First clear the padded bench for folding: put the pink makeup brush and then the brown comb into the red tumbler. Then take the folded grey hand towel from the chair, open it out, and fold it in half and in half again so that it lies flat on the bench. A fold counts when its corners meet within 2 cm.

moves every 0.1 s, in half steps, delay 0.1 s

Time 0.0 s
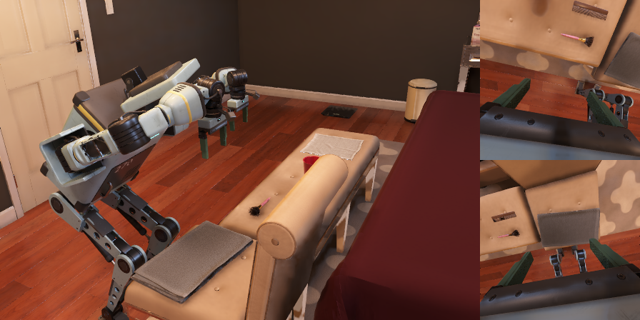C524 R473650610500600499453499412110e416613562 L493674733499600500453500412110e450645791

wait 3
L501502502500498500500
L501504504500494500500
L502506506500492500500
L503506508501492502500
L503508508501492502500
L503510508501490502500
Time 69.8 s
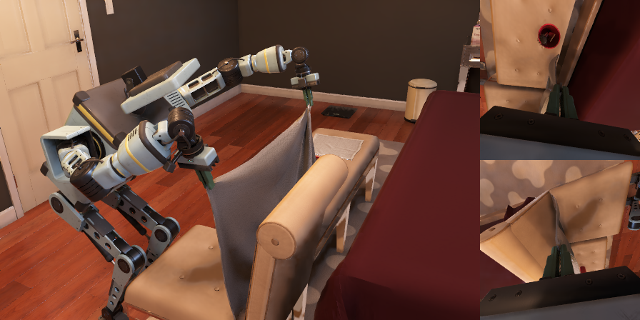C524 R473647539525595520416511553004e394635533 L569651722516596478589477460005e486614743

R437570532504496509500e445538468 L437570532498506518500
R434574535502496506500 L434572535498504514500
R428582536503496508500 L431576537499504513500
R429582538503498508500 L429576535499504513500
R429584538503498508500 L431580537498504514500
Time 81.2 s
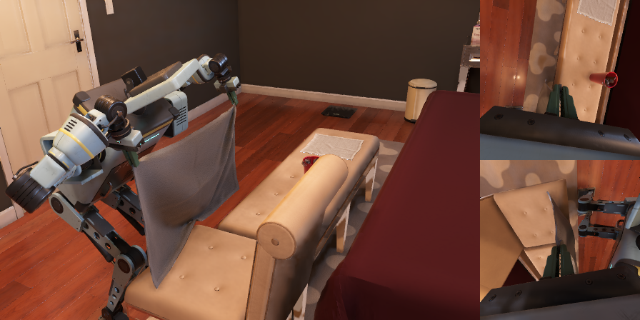C524 R414646578513595527410500543004e355636523 L492660770531593517584481450005e413641800

R557514470494510502500 L592498460499498491500e607524485
R556518472494510502500e527494503 L590494458500498493500
R552518473e514490502 L581492462503498498500
R548518474499504498500 L572490466504496502500
R546522475 L567488467505496504500
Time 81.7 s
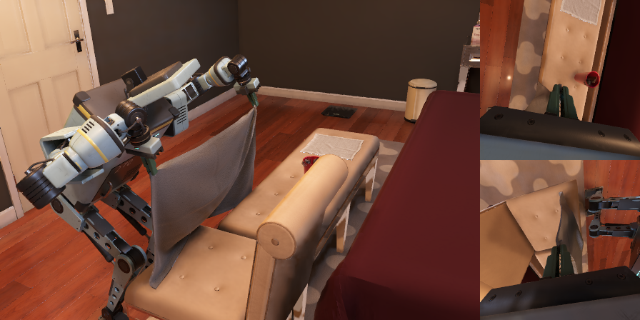C524 R429650570513596523413500549004e362634523 L515659759534592519585478451005e442644795

R545524478 L566488468506498505500
R543524477498502501500 L564488469506498505500
R539520480 L558488471505496504500e566492455
R528516485 L544490479502496503500
R517510490 L528494488501498502500
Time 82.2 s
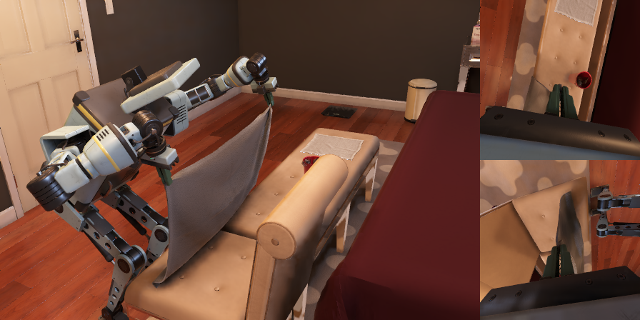C524 R440656565513597523413500550004e368636524 L532656751529593523587485453005e464644783

R508504494
R503500498 L504498499502500499500
L500498500
hold
hold
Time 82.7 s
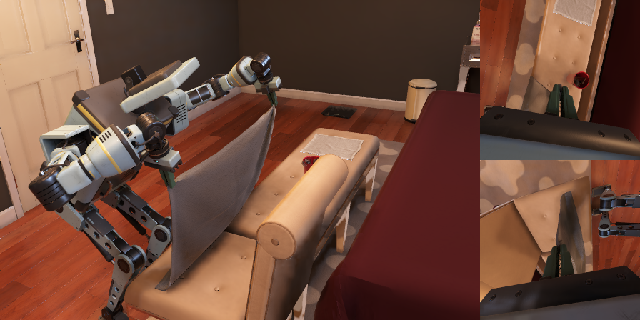C524 R442657564513597523414500550004e370636524 L535656750528593524587486453005e468643780

Le498496501
hold
hold
hold
hold
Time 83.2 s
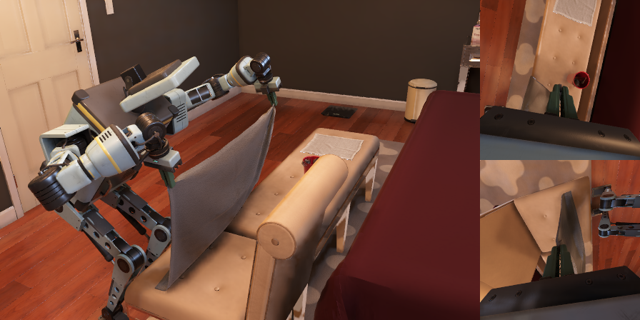C524 R442657564513597523414500550004e369636524 L534656750528593524587486453005e467642780

hold
hold
hold
hold
hold
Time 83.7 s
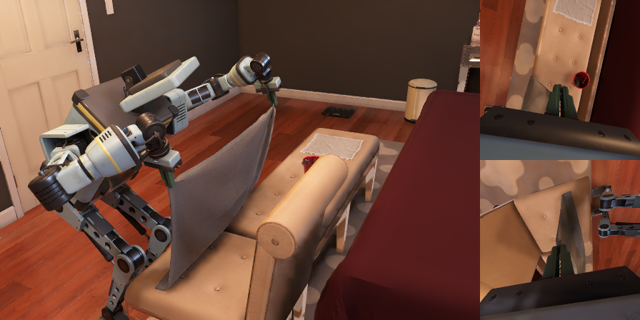C524 R442657564513597523414500550004e369636524 L534656750528593524587486453005e467642780

hold
hold
hold
hold
hold
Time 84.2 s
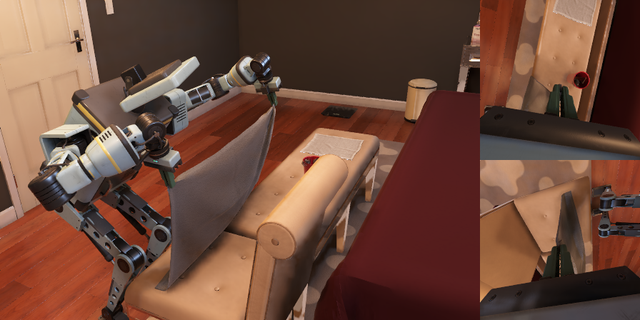C524 R442657564513597523414500550004e369636524 L534656750528593524587486453005e467642780

hold
hold
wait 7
R505504497 L508500497e503494498
R510510493e502498499 L516502491e507490493
R521518488e513510501 L530510484497500500500e516492488
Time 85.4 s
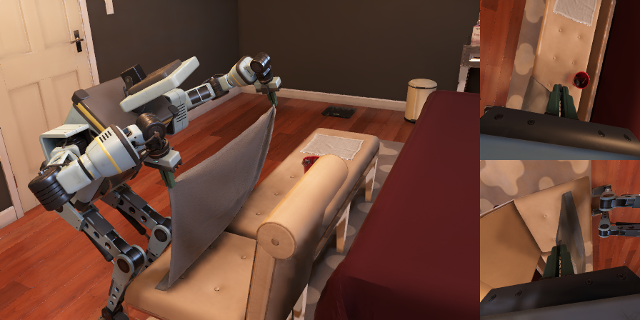C524 R442657564513597523414500550004e369636524 L535656750528593524587486453005e468642780

R527526483e518516502 L539520480496502501500e520496483
R532528482e518512502 L545534478494502502500e518494480
R532528482 L544546479492500503500e518498480
R532532482 L541554478491500504500
R532540482 L541562478490502507500
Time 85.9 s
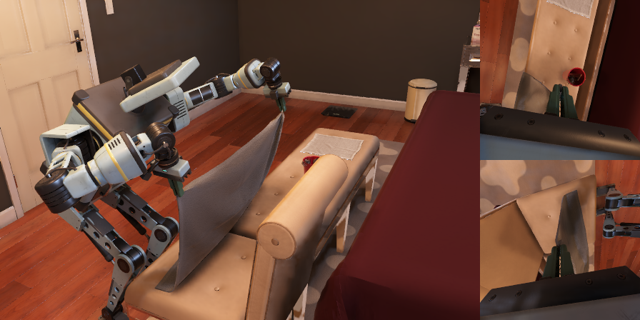C524 R449664560513597523413500550004e373638525 L545663744527594520587485453005e472641775

R533560481 L539574480490502510500
R533576481 L536582482491500511500
R533584481497500500500 L533586481489500512500
R533586481 L532586482489502512500e524508471
R533586484498502501500 L533586484488502511500e524506468
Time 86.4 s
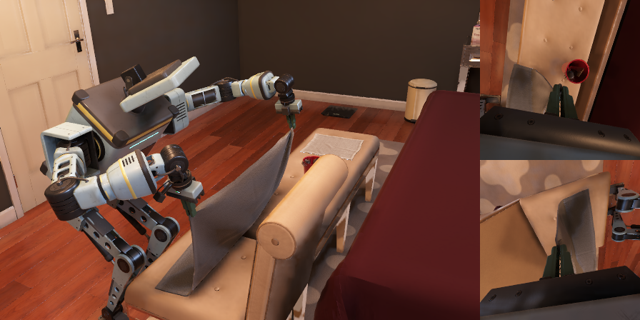C524 R457679555513597523413500550004e378646525 L554681740519598512588489454005e478643769

R528584485 L530584484488500511500
R513584491 L516584491489500512500
R494578502 L497578502488500511500e510510490
R469574515500500500500e473524492 L472570515485500510500e490504517
R451572525 L454566525485500510500e475502535
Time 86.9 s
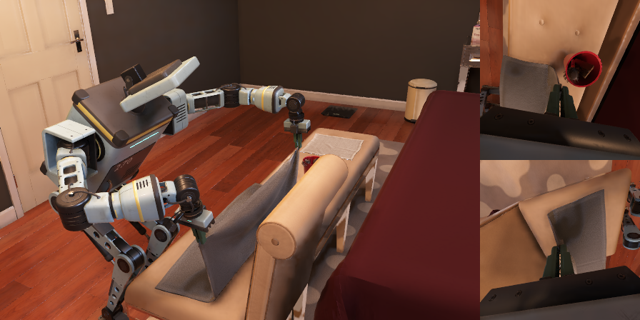C524 R463704552512597522414499551004e380655527 L560707736506600500589495454005e484646761

R445566529502498499500 L446564528485502510500e477504536
R443572530 L445566529488502511500e477508533
R442572529501498502500 L445564526486502512500e475506530
R442568529 L445562526486500512500
R444566528501500502500 L448562527488500511500
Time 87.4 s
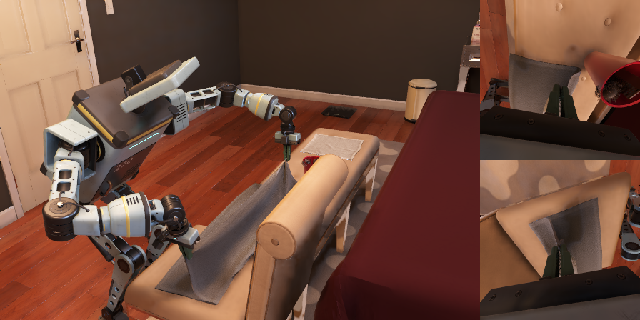C524 R449723560512597523413499549004e369661525 L547724743496599487588497453005e477648770

R450564526 L452560526488500511500e488508514
R462548519501500502500 L464544518490500507500e491498509
R475530513 L478526513493500505500
R487514506 L487512506
hold
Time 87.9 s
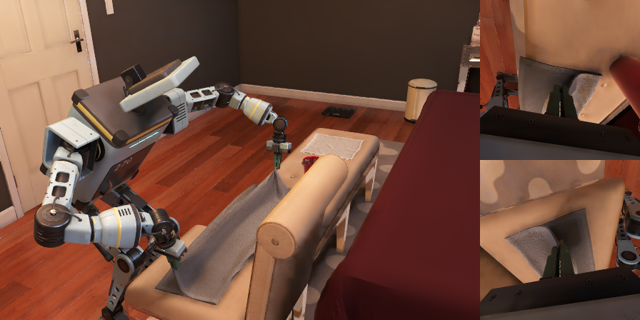C524 R438737566511597524413498549004e362666525 L536737749489597478588499453005e474649774

L500500500
hold
hold
hold
hold
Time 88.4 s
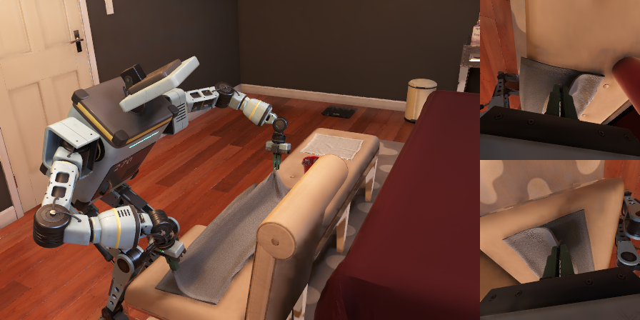C524 R437738566510597524413498549004e362666525 L535738749489597478588500453005e474650774

hold
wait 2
R500484500 L500482500502500499500
R502464499499500498500 L500460500505500497500
R503438498 L500432503507500493500
R504418499500500497500 L500410503509500491500
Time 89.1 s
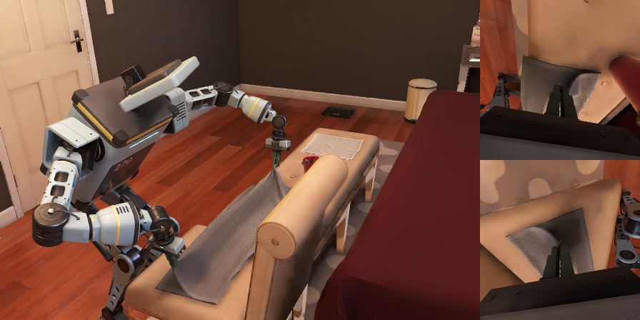C524 R437733566511597523413498549004e361665524 L535732749490598480588499453005e472648776

R503406500500500497500 L500398503510500490500
R503406500500500497500e494462492 L500398503512498489500
R504406499e497460492 L500396503512498489500
R504406499499502498500 L500396503512500489500
R503408500499502498500 L500400503510500490500
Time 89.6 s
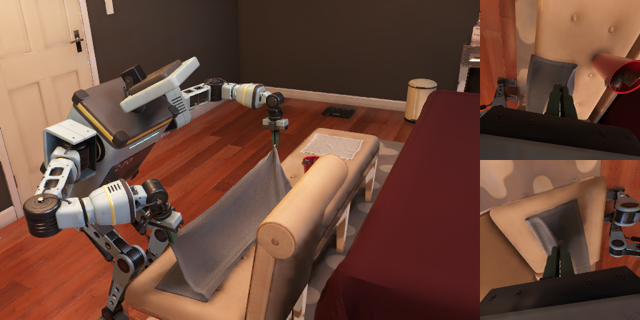C524 R438708566514596523413501549004e360656523 L535705750501599489588494453005e463645783

R502412499500500497500 L500404503510498490500
R503416498 L498410501511498492500
R504420499 L498414501513500491500
R507420500e512470499 L501416502512500489500
R504420499499502498500e510466500 L501416502510498490500
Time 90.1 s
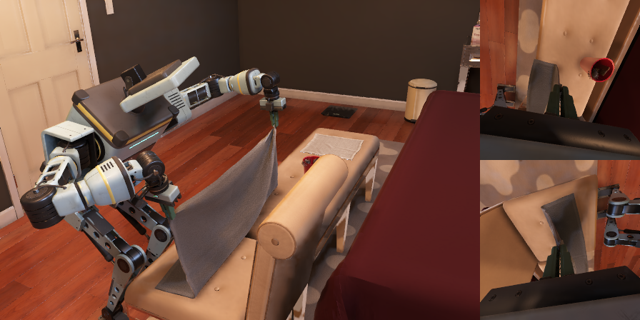C524 R439685566515596523413502549004e361649522 L535680750510599500588491453005e462642784

R503422498e514468502 L498416501510498490500
R504422499e517470503 L498418501510498490500
R504424499 L501418502510498490500
R504428499499500498500 L500424503510498490500
R502448499 L498444501507500493500
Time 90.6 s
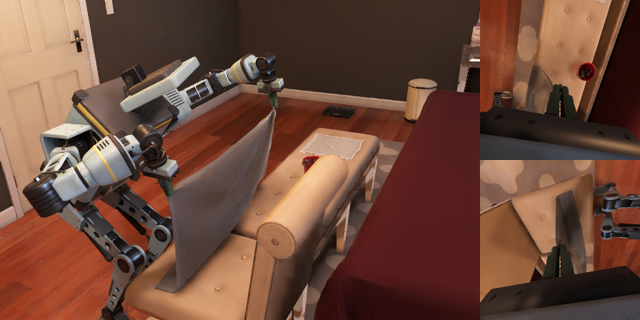C524 R440664566516596523413503550004e365640523 L535658751519598509588487454005e464637782

R502466499 L498464501505500497500
R502484499 L501482502503500498500
hold
hold
hold
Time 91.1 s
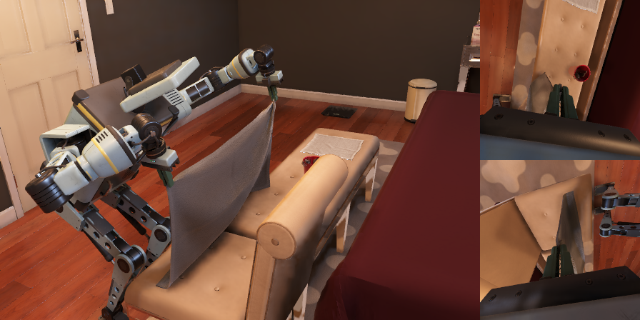C524 R440658565517596522413503550004e367637524 L535651751522597512587486453005e465634781

hold
hold
hold
hold
hold
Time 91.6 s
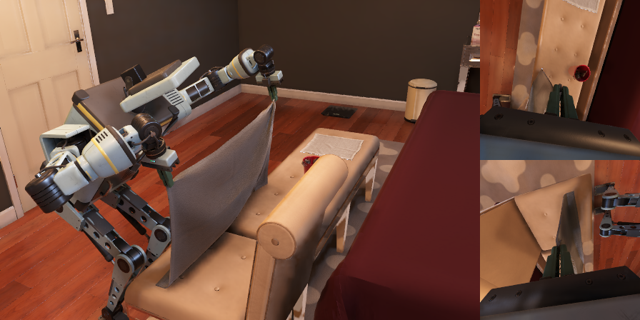C524 R440658565517596522413503550004e367637524 L535651751522597512587486453005e465634781

hold
hold
hold
hold
hold
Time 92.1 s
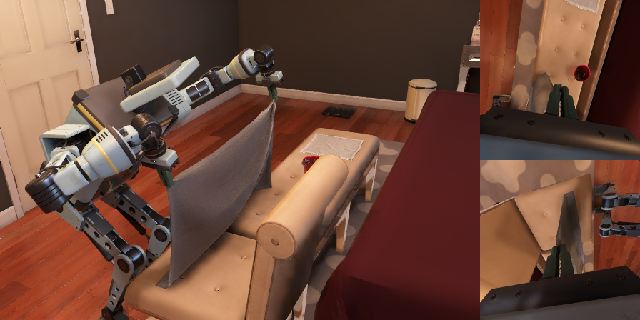C524 R440658565517596522413503550004e367637523 L535651751522597512587486453005e465634781

hold
hold
hold
hold
hold
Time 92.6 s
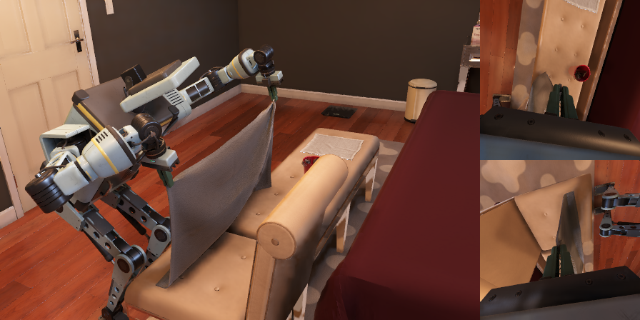C524 R440658565517596522413503550004e367637523 L535651751522597512587486453005e465634781

hold
hold
hold
hold
hold
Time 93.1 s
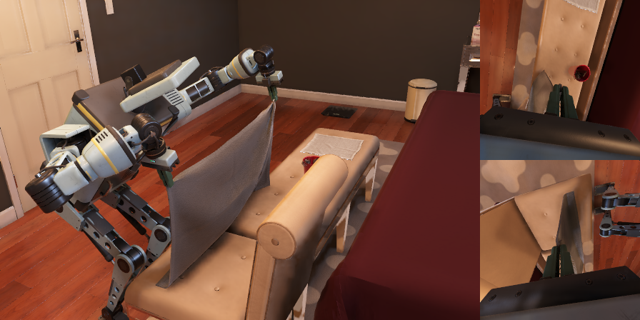C524 R440658565517596522413503550004e367637523 L535651751522597512587486453005e465634781

hold
hold
hold
hold
hold
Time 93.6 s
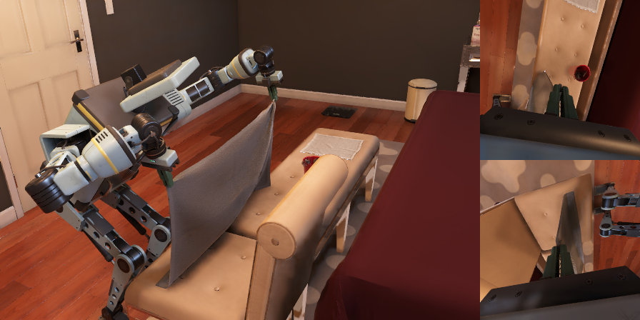C524 R440658565517596522413503550004e367637524 L535651751522597512587486453005e465634781

hold
hold
hold
hold
hold
hold
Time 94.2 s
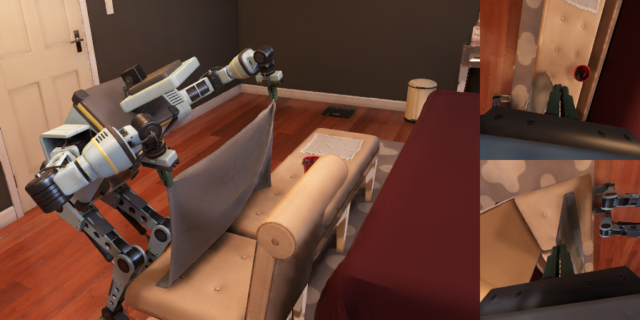C524 R440658565517596522413503550004e367637524 L535651751522597512587486453005e465634781

hold
hold
R497498502501500502500 L492496503
R494498502501500504500 L486490508
R491498504 L476488512
R487498506498500504500 L472490515
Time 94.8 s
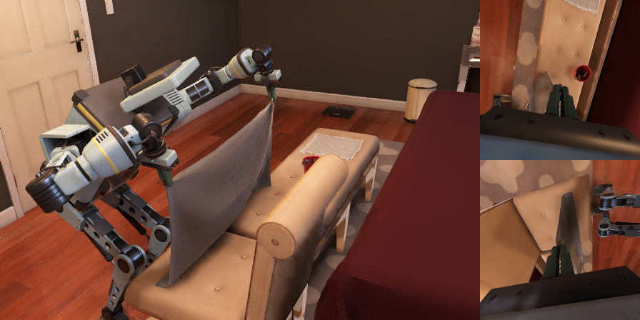C524 R440657566515596523413502550004e368637524 L533650752522597512587486453005e465635781

R486498505498500504500 L472492515
R491498504500500503500e502498499 L476494512e482500513
R494498502e494496499 L483498507e484496509
R494500502 L486500508e484500509
R494500502 L487502509e487502506
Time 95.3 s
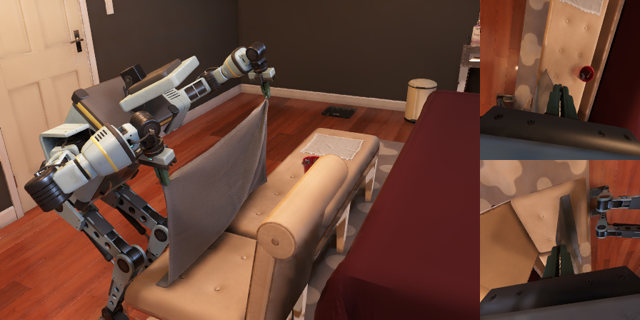C524 R437657567513597522413500550004e367636524 L526649755522597512587486453005e461636785

R495498503 L487498506e487498506
R494498502 L485500506e487498506
R494498502 L485500506e484498509
R495498503 L486498508e484496509
R495498503 L486498508e489500508
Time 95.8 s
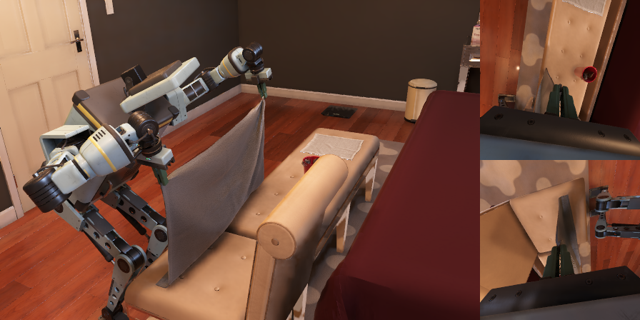C524 R435657568513597522413500549004e366637523 L523649757522597512587486453005e457636787

R494498502 L486498508e489502508
R494500502 L486500508e486498508
R494502502 L486502508e486498508
R496498501501498502500 L484500509e478490511
R494498502 L479502512e462470515
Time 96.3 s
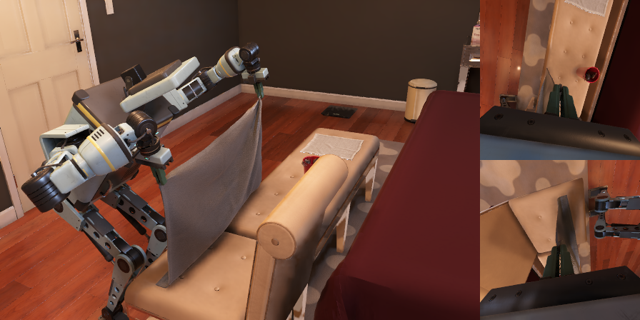C524 R434657569513597523413500549004e365636523 L519649758522597512587486453005e453636789

L483506510e453454513
R500500500 L500508500e476468505
R503502498499502498500 L520512491e505482494
R509502496 L533514484e521488488
R511504495 L536514482e520482486
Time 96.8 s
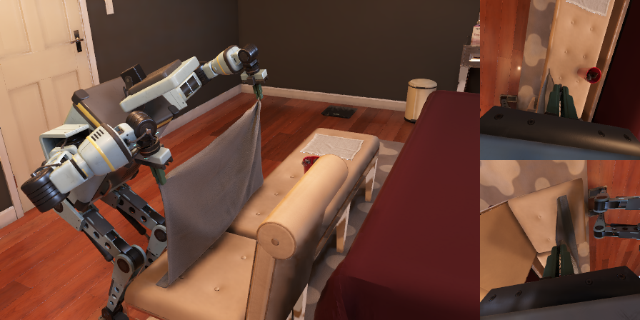C524 R434657569513597523413500549004e365636523 L519651759521597512587487453005e447629791

R514504492 L536514482e514472485
R513504491 L538512481
R515504490 L539512480
R519506489 L544516479
R525508487 L549518475
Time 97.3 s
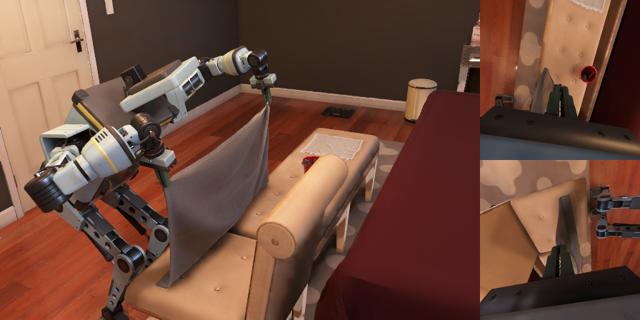C524 R438658567513597523413500549004e367637523 L529655753521597512587487453005e453622786

R526510484499502498500 L548518474
R520508486 L538514481
R511504492 L524508488
hold
hold
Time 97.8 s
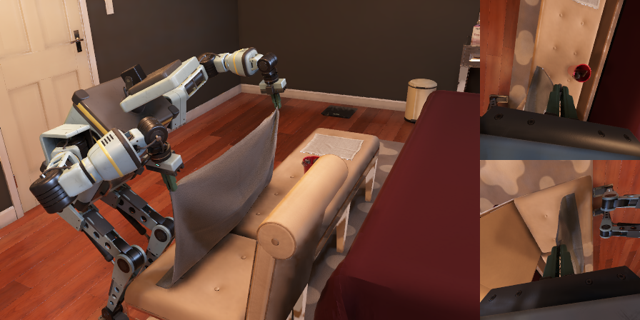C524 R443660564514597522413501550004e370638524 L539659748522597512587486453005e459614779

R500498500
hold
hold
L500500500
hold
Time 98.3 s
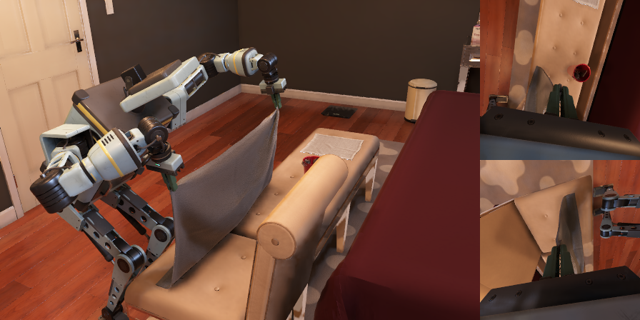C524 R443660564514597522413501550004e370638524 L539659748522597512587486453005e459614779

hold
hold
hold
hold
hold
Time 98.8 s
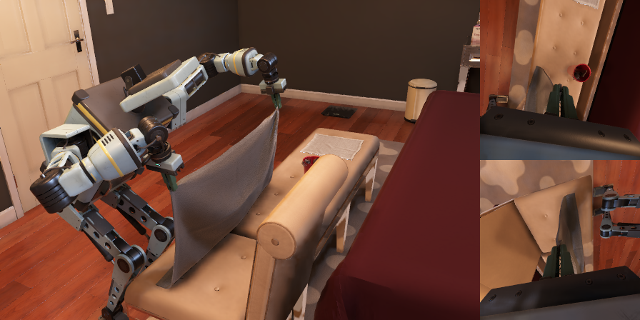C524 R443660564514597522413501550004e370638524 L539659748522597512587486453005e459614779

hold
hold
hold
hold
hold
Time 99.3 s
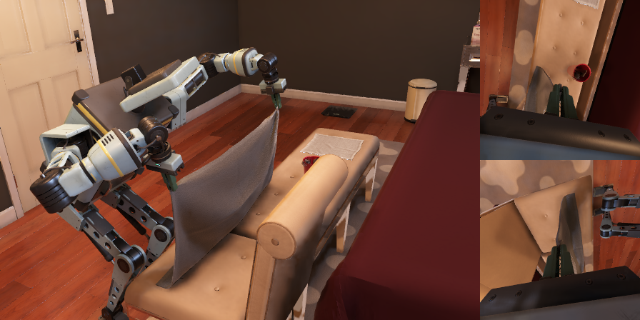C524 R443660564514597522413501550004e370638524 L539659748522597512587486453005e459614779

hold
hold
hold
hold
hold
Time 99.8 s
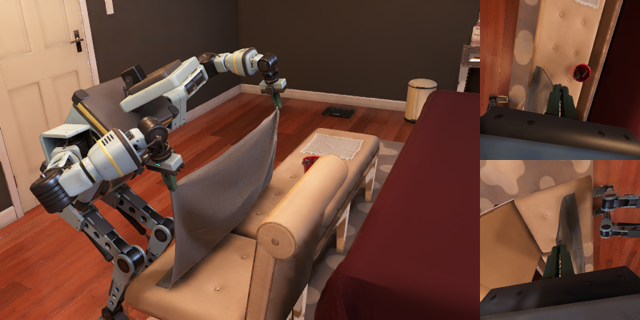C524 R443660564514597522413501550004e370638524 L539659748522597512587486453005e459614779

hold
hold
hold
hold
hold
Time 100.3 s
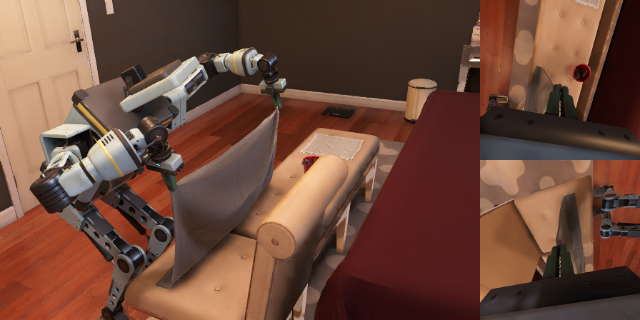C524 R443660564514597522413501550004e370638524 L539659748522597512587486453005e459614779

hold
hold
hold
hold
hold
R507504495 L509508496
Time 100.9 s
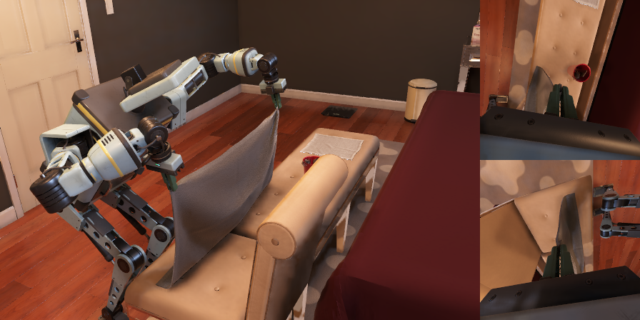C524 R443660564514597522413501550004e370638524 L539659748522597512587486453005e459614779

R516512491 L520516491
R527522483 L533530481
R537528479 L545540473
R540540477 L549552473
R538550478 L548560474497500500500
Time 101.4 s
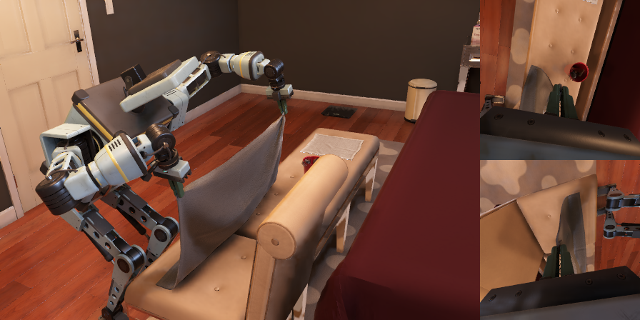C524 R448664561513597523413500550004e373640524 L545665745522597513587486453005e464612773

R535562480498502501500e511518502 L545568473493500505500
R533568481 L542572476493500507500
R531576481 L539580480491500509500
R527582483 L538584481491502509500
R526582484 L533584481491502509500
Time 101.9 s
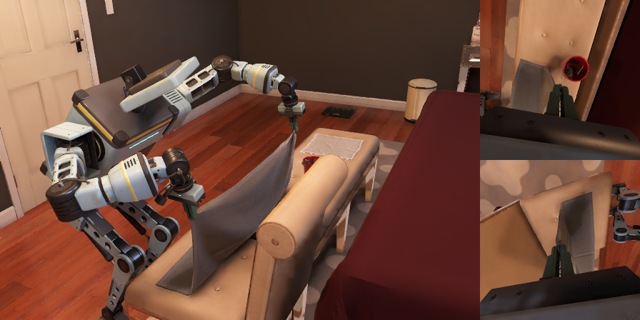C524 R459684555513597522414500550004e378646525 L558686738515599507588490454005e477616761

R520582486498502501500 L529584482491500509500
R507580493 L514582492491500509500
R492578503e489524498 L497576502490500510500
R473574514500498500500 L478570513487500509500
R459572522 L462568522486500512500
